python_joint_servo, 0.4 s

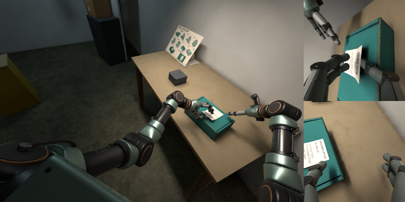R joints 42 5 64 22 -69 49, 761 -214 134, 60 27 -76, 56 -81 16, 120, tips 0 -69 145, 12 68 146, -12 68 146. L joints 37 -12 56 45 -65 -49, 683 -55 109, 36 -79 -50, -52 27 -81, 20, tips 0 19 146, 12 -18 146, -12 -18 146. Torso joints 771. Base. Camera 128 35 685, 63 31 -71, 43 -90 0
right.servo_j([0.733, 0.081, 1.122, 0.379, -1.210, 0.856])
right.gripper.move(0.120)
right.move_thumb(0.000, -0.069, 0.145)
right.move_index(0.012, 0.068, 0.146)
right.move_middle(-0.012, 0.068, 0.146)
left.servo_j([0.639, -0.208, 0.985, 0.793, -1.141, -0.858])
left.gripper.move(0.020)
left.move_thumb(0.000, 0.019, 0.146)
left.move_index(0.012, -0.018, 0.146)
left.move_middle(-0.012, -0.018, 0.146)
torso.move(0.771)
base.move(0.000, 0.000, 0.000)

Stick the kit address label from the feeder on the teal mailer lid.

right.servo_j([0.733, 0.081, 1.123, 0.379, -1.211, 0.856])
left.servo_j([0.631, -0.208, 1.003, 0.790, -1.149, -0.851])
left.move_middle(-0.012, -0.017, 0.146)
